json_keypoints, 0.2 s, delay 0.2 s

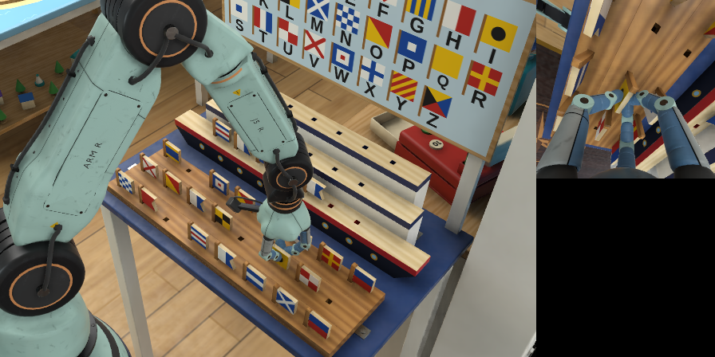R 360 -119 820, 7 6 -100, 100 0 7, 4, tips 0 -12 145, 6 6 143, -6 6 143. Base. Camera -236 -592 1733, 55 47 -69, 67 -74 2
{"arm": {"points": [350.8, -125.8, 939.3, 347.8, -119.1, 819.0, 371.3, -119.2, 820.7], "thumb": [0.0, -12.1, 145.3], "index": [5.8, 6.4, 143.2], "middle": [-5.5, 6.5, 143.4]}, "base": [0.0, 0.0, 0.000]}

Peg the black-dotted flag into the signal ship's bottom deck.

{"arm": {"points": [354.5, -127.2, 979.4, 351.2, -120.6, 858.9, 376.4, -120.7, 860.9], "thumb": [0.0, 6.9, 134.1], "index": [-10.0, -6.9, 130.5], "middle": [9.9, -6.9, 131.1]}}
